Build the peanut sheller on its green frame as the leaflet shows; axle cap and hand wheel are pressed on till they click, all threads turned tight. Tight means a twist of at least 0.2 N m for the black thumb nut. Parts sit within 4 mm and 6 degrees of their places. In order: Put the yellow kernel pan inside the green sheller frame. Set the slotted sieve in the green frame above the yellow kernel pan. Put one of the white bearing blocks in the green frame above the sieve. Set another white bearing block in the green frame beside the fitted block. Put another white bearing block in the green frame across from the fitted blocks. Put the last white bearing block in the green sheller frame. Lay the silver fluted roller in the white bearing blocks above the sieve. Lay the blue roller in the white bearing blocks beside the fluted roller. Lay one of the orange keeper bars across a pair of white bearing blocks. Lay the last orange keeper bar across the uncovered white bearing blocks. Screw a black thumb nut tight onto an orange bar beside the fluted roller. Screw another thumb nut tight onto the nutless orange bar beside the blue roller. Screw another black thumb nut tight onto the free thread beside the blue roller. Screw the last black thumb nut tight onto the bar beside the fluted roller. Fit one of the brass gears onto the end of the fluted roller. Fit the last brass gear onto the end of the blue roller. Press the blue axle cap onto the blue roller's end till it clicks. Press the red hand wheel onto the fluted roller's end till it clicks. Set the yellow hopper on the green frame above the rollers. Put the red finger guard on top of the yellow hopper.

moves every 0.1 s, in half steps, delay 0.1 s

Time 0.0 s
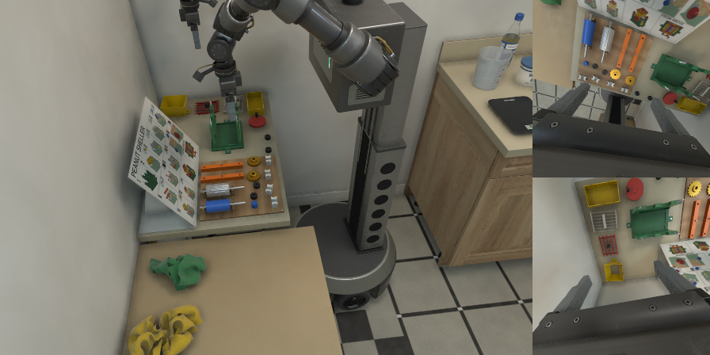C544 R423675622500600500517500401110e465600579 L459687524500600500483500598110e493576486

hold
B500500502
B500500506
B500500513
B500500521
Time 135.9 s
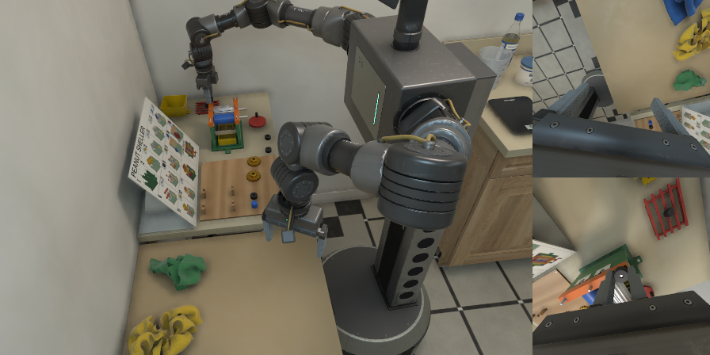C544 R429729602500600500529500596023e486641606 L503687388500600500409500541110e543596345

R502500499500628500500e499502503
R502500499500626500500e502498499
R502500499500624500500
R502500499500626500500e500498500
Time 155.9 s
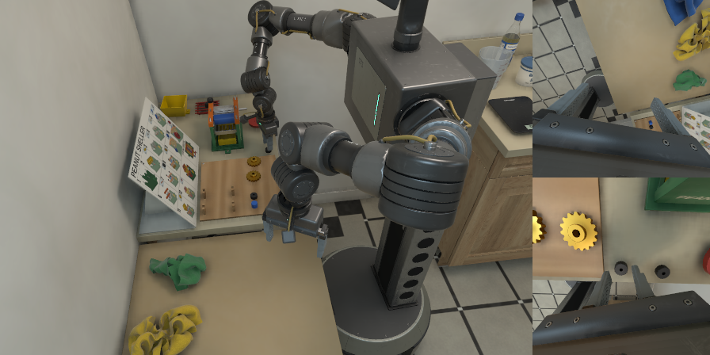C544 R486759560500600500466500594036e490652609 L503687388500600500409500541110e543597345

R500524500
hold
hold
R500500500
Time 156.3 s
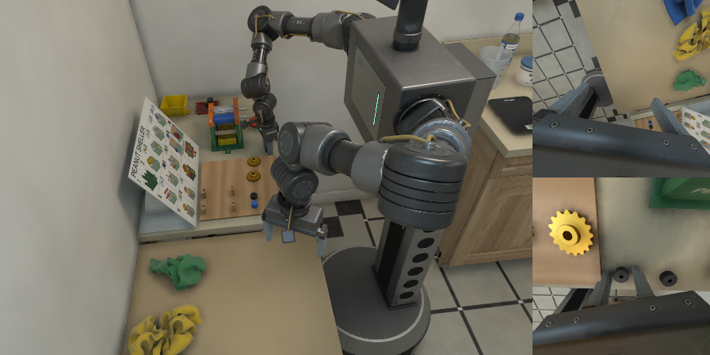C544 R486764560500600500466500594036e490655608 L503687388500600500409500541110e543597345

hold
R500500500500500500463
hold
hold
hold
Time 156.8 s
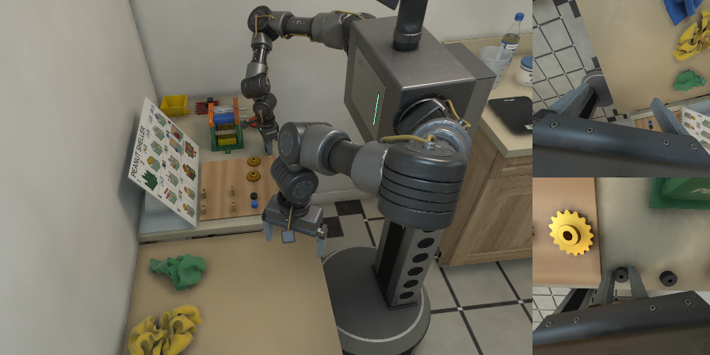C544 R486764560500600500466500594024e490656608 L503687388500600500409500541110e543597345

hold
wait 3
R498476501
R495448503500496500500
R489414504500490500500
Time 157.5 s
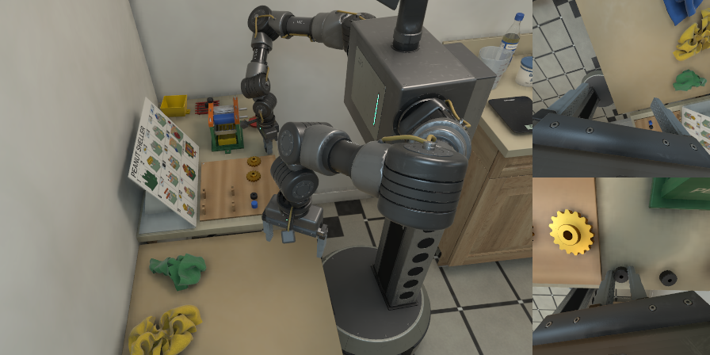C544 R486763560500600500466500594023e490655608 L503687388500600500409500541110e543597345

R484396507500484500500
R476384510500482500500
R468380512500480500500e517420518
R456382517502476499500e516422511
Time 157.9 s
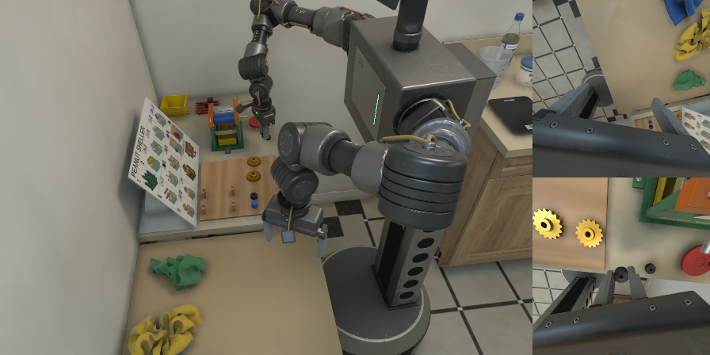C544 R483743561500600500457500590023e492642613 L503687388500600500409500541110e543597345

R447394520502470499500e517430513
R434430525502450499500e509456504
R424468529500434500500e501478497
R423494532500430500500e494490490
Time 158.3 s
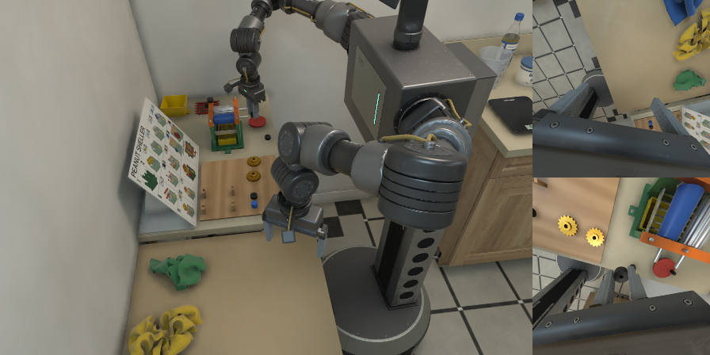C544 R473722565500600500438500578023e496629615 L503687388500600500409500541110e542596345

R430502527500440500500e488496488
R449512521501458502500
R469518511501474502500
R489518504
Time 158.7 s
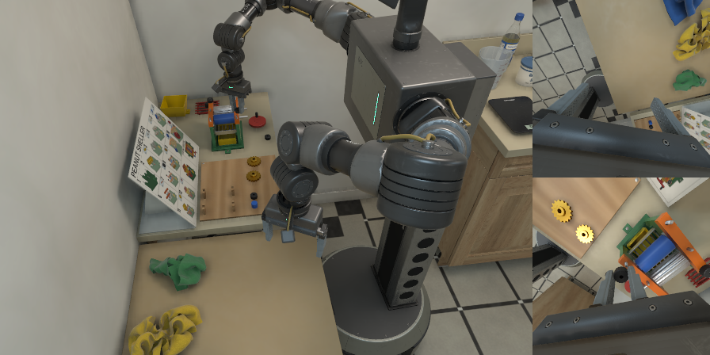C544 R459722571500600500412500547023e494628613 L503687388500600500409500541110e542596345

hold
hold
hold
R500508500
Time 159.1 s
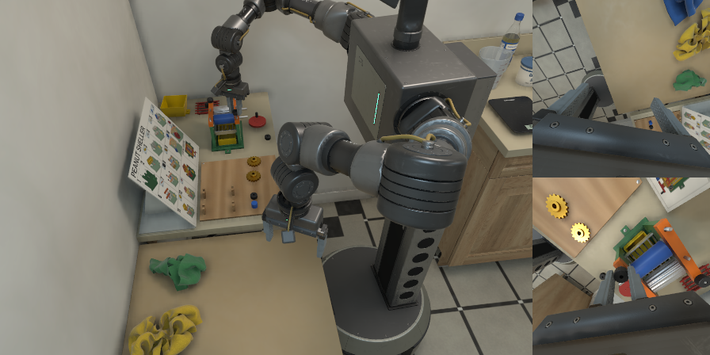C544 R457724571500600500409500542023e493629613 L503687388500600500409500541110e542596345

R500516500
R500522500
R500520500
R502514499
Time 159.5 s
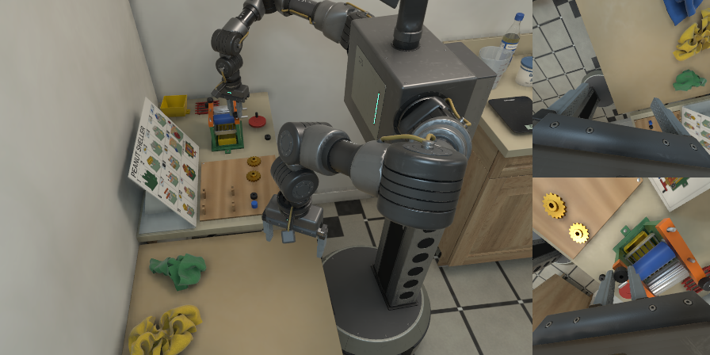C544 R457728571500600500410500543023e493631612 L503687388500600500409500541110e542596345

hold
hold
R500500500500546500500
R500502500500592500500
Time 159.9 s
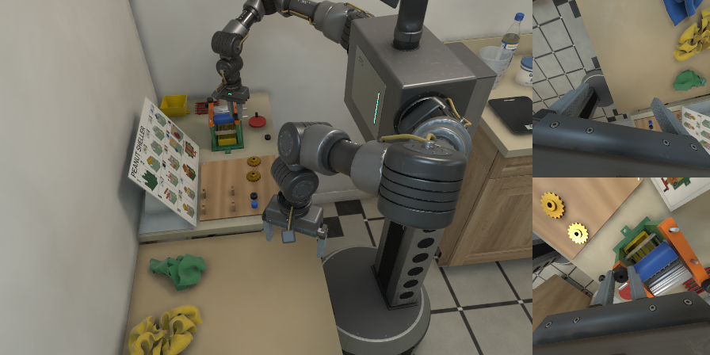C544 R457729571500600500410500544023e492632612 L503687388500600500409500541110e542596345

R500502500500618500500e502508503
R500500500500620500500
R500500500500618500500
R500500500500620500500
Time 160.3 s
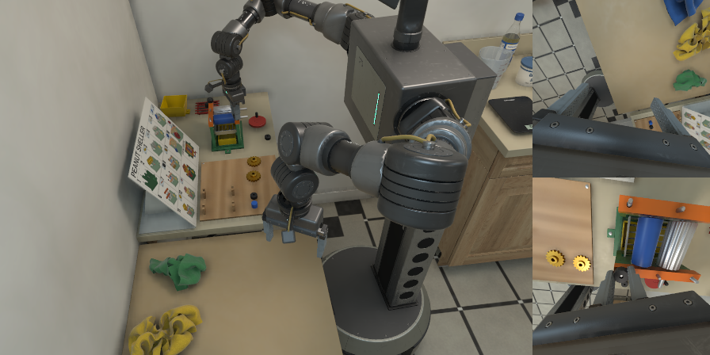C544 R457729571500600500468500595023e493633613 L503687388500600500409500541110e543596345

R500500500500620500500e502508503
R500500500500618500500
R500500500500618500500
R500500500500620500500e503508505
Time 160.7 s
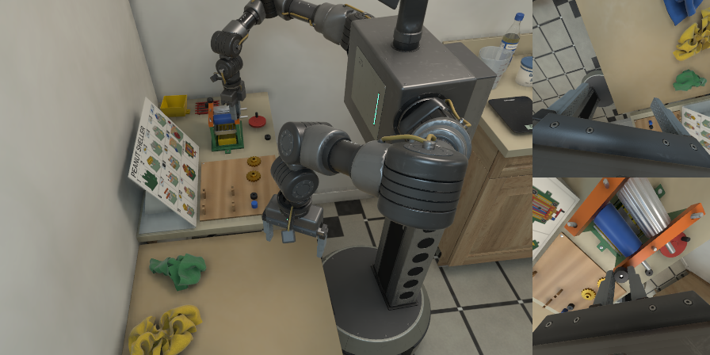C544 R457729571500600500539500592023e493635613 L503687388500600500409500541110e543596345

R500500500500622500500
R500500500500620500500
R502500499500620500500e503508505
R502500499500620500500e500492500
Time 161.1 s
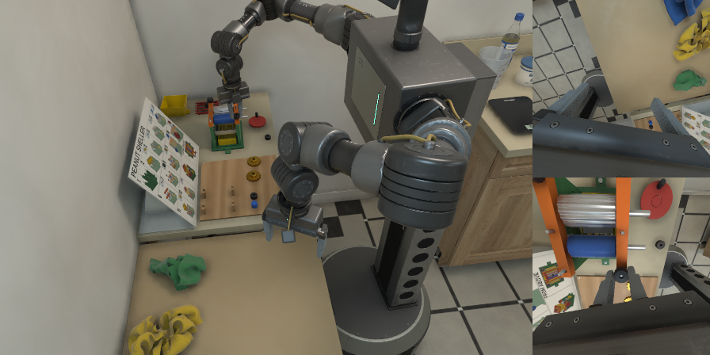C544 R457729572500600500594500533023e494637614 L503687388500600500409500541110e543596345

R502500499500618500500
R502500499500620500500e500496500
R502500499500620500500
R500500500500618500500
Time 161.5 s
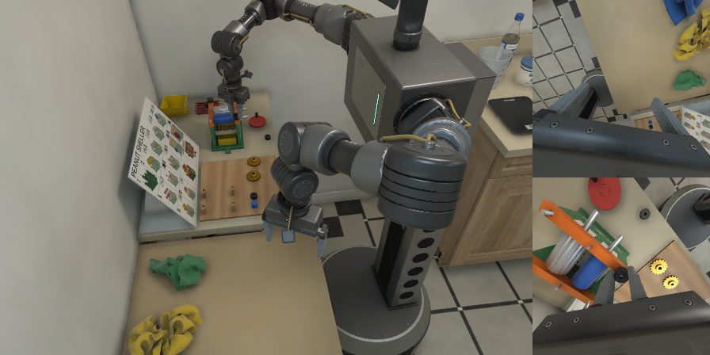C544 R457729571500600500588500452023e494637614 L503687388500600500409500541110e543596345

R499500498500618500500e499502498
R499500498500620500500e497492495
R499500498500620500500
R499500498500612500500e499500498
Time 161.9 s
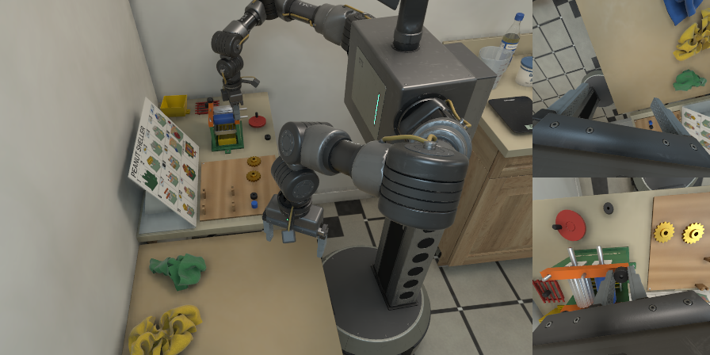C544 R458729571500600500514500401023e494637614 L503687388499600500409500541110e543597345

R500500500500574500500
R500500500500532500500
hold
hold
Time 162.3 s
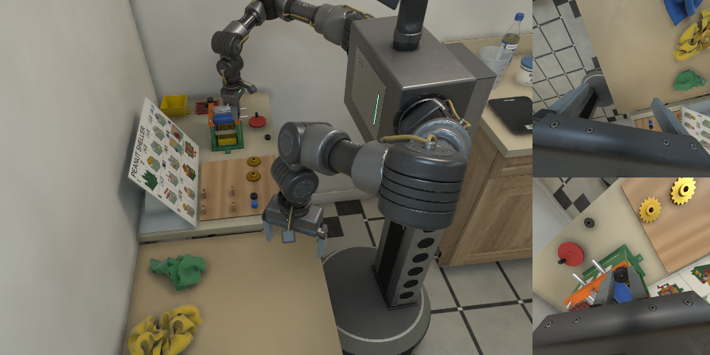C544 R458729571500600500472500404023e494637614 L503687388500600500409500541110e543596345

R500500500500492500510
R500500500500478500508
R500500500500438500500
R500500500500400500500
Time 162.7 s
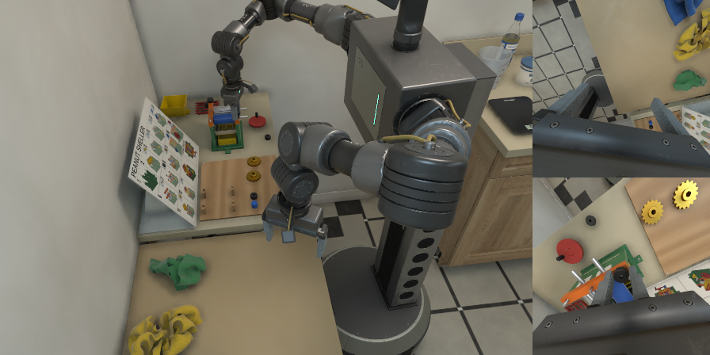C544 R458729571500600500482500402032e494637614 L503687388500600500409500541110e543597345

R498500501500376500500e496490493
R498500501500372500500
R500500500500370500500
R502500499500370500500e497484495
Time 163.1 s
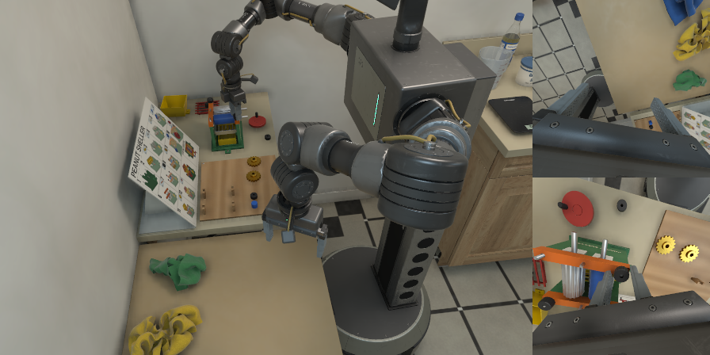C544 R457729571500600500551500414031e493636614 L503687388500600500409500541110e543597345

R500500500500370500500
R499498498500370500500
R500500500501372502500
R500500500501372502500e498488497
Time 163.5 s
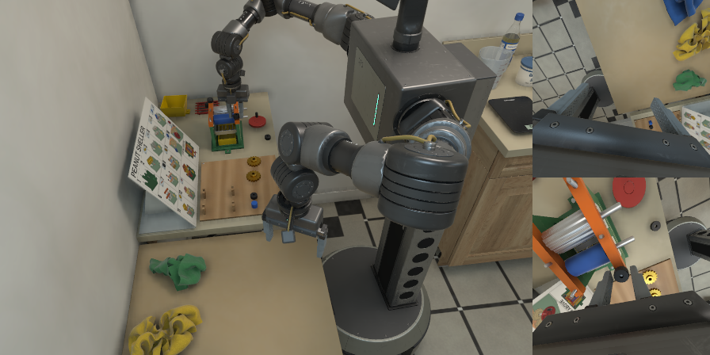C544 R457729571500600500600500498031e493633613 L503687388500600500409500541110e543597345

R500500500500372500500
R500498500500370500500
R500500500500372500500e498490497
R500500500500372500500
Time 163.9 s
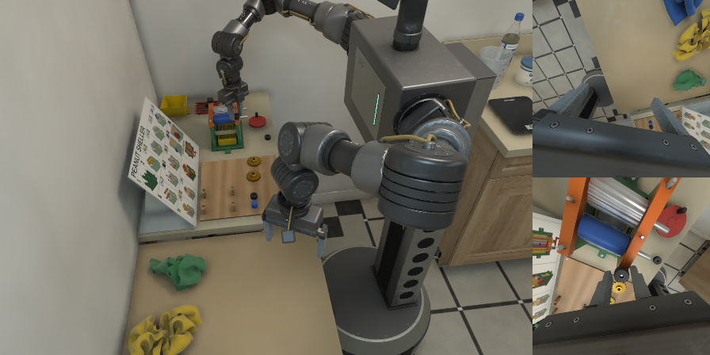C544 R457729571500600500564500577031e492631612 L503687388500600500409500541110e543596345

R500500500500372500500e500502500
R503500501500372500500
R501500502500372500500
R500498500500372500500
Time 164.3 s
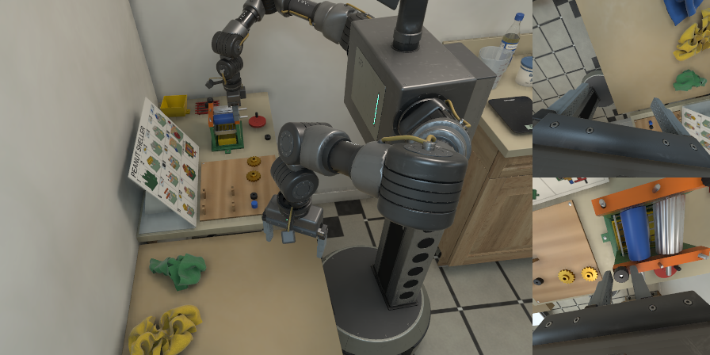C544 R457729571500600500480500598031e492631612 L503687388500600500409500541110e543597345

R500500500500370500500e500502500
R502500499500370500500
R500500500500372500500
R500500500500372500500
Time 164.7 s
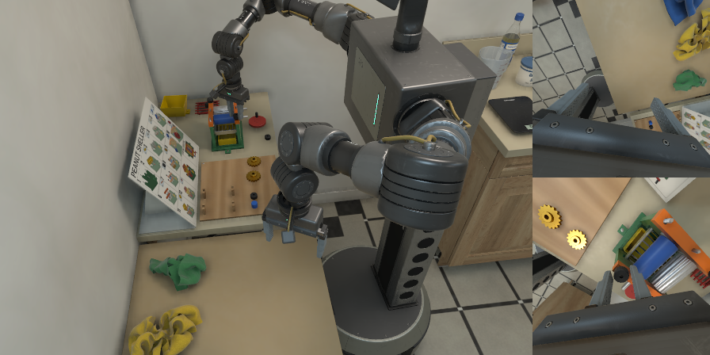C544 R457729571500600500411500546031e492631612 L503687388500600500409500541110e543597345

R500500500500370500500e501502502
R500500500500380500500
R500500500500422500500
R500500500500468500500
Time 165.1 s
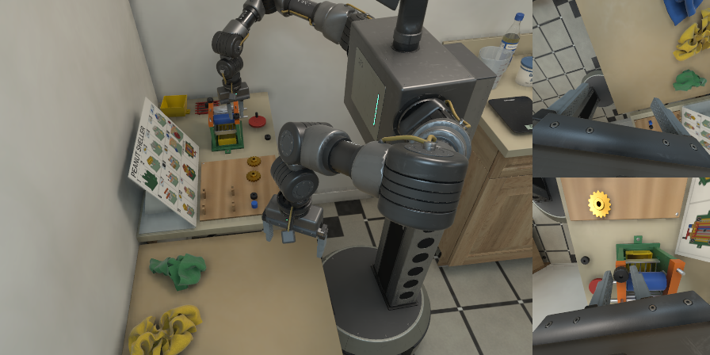C544 R457729571500600500407500464031e492631612 L503687388500600500409500541110e543597345

hold
hold
R500500500500508500469
R500500500500522500500
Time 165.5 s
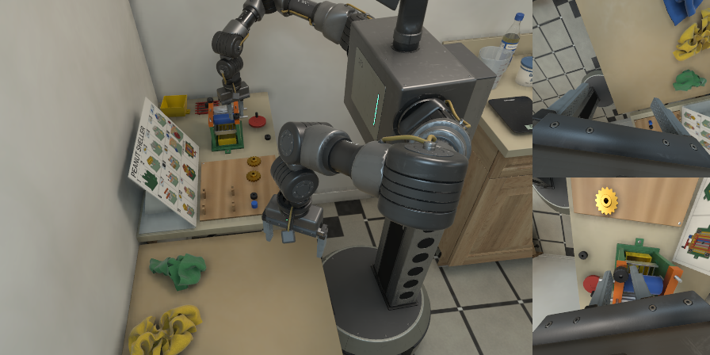C544 R457729571500600500409500458031e492630612 L503687388500600500409500541110e543597345

R500500500500562500500
R500500500500602500500
R500500500500624500500
R500500500500628500500
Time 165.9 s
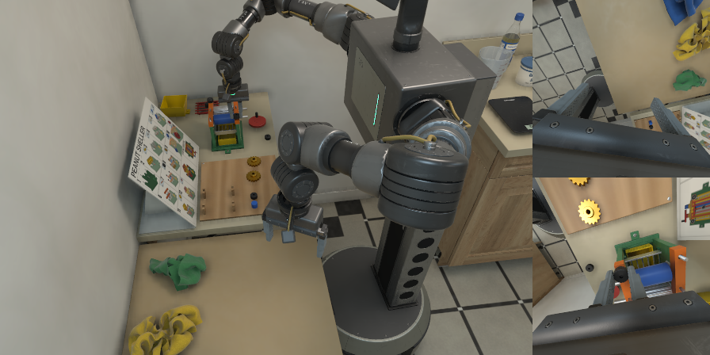C544 R457729571500600500400500496024e492632612 L503687388500600500409500541110e543597345

R500500500500628500500e501504502
R500500500500628500500
R500500500500630500500
R500500500500628500500
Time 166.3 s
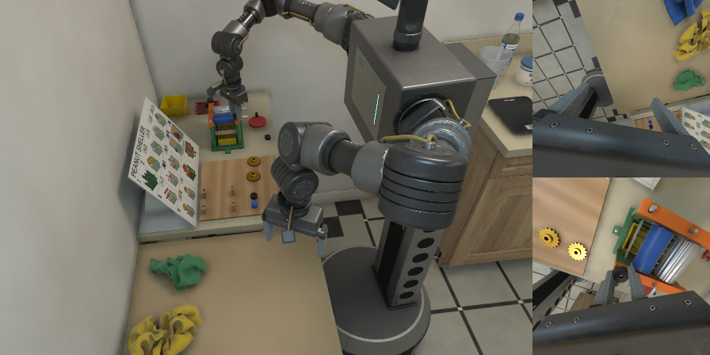C544 R457729571500600500443500582024e493634613 L503687388500600500409500541110e543596345

R500500500500628500500
R500500500500630500500e502510503
R500498500500630500500
R500498500500630500500
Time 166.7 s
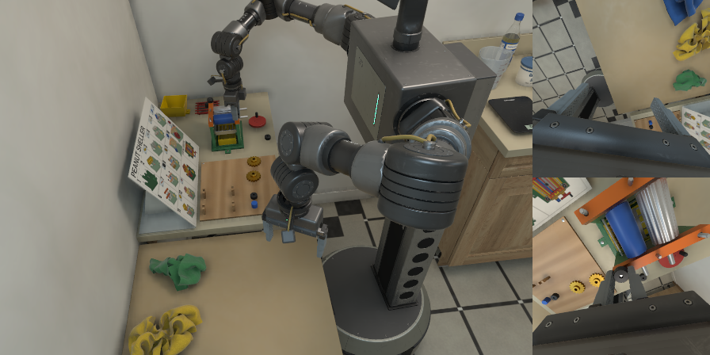C544 R457729571500600500528500596024e493637614 L503687388500600500409500541110e543596345

R500498500500630500500e502504503
R500498500500630500500
R500498500500628500500e499490498
R500498500500628500500
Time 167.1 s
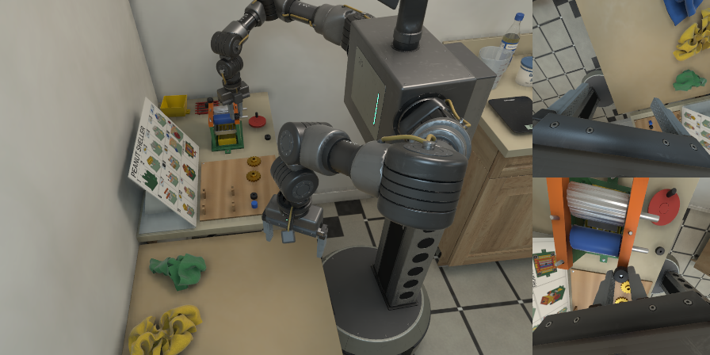C544 R457729571500600500592500538024e494638614 L503687388500600500409500541110e543596345

R500498500500628500500
R500498500500630500500e502506503
R500498500500628500500e499492498
R500498500500630500500e498490497
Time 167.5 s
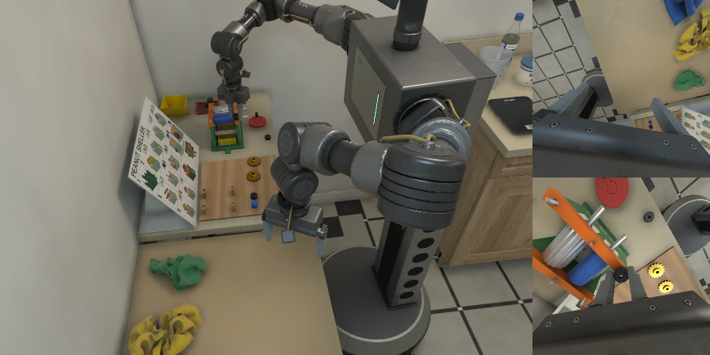C544 R457729571500600500588500452024e494638614 L503687388500600500409500541110e543596345

R500498500500628500500
R500498500500630500500e501502502
R500498500500630500500
R500498500500622500500
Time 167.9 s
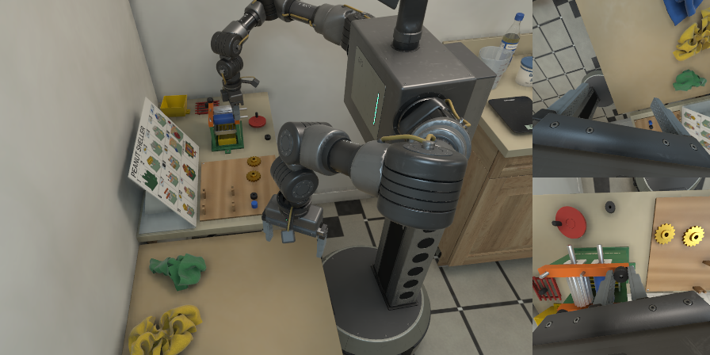C544 R457729571500600500518500402024e494638614 L503687388500600500409500541110e543596345

R500498500500580500500
R500498500500534500500
hold
hold
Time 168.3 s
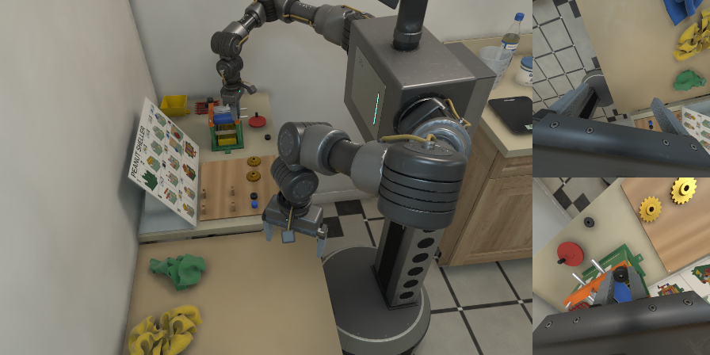C544 R457729571500600500471500404024e494639614 L503687388500600500409500541110e543596345

R500498500500492500510
R500498500500478500508
R500498500500438500500e498488497
R500498500500398500500
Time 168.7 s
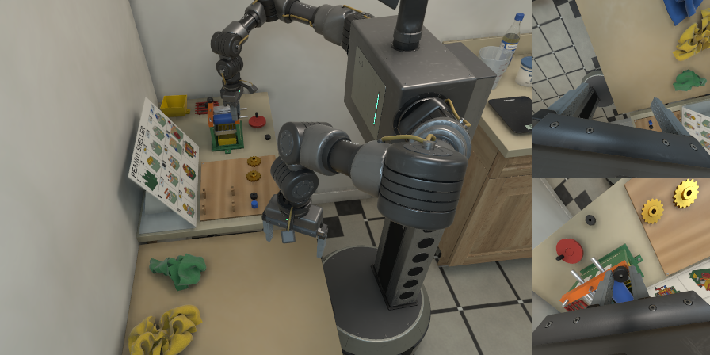C544 R457729571500600500482500402032e494639614 L503687388500600500409500541110e543596345

R500500500500376500500
R502500499500370500500
R500500500500372500500e497490495
R500500500500372500500
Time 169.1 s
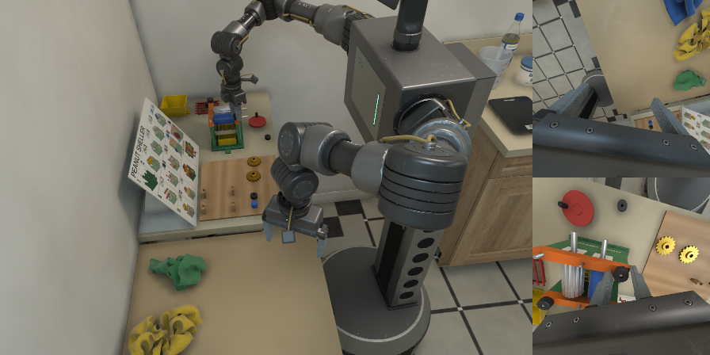C544 R457729571500600500561500421032e493637614 L503687388500600500409500541110e543596345

R500500500500372500500
R502500499500372500500e498488497
R500500500500372500500
R500500500500370500500
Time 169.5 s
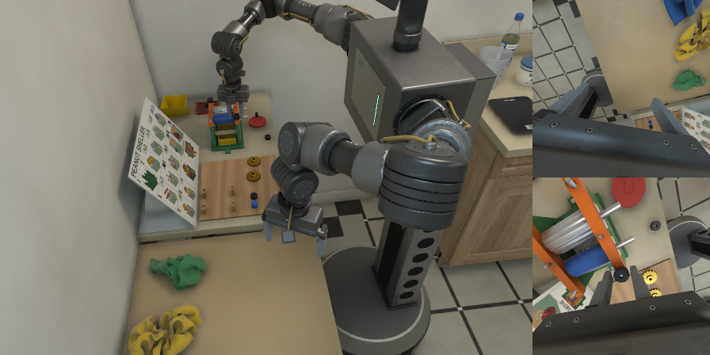C544 R457729571500600500600500498032e493635613 L503687388500600500409500541110e543597345

R500498500501370502500e498488497
R500500500501372502500
R500500500500372500500
R501500502500372500500e499488498
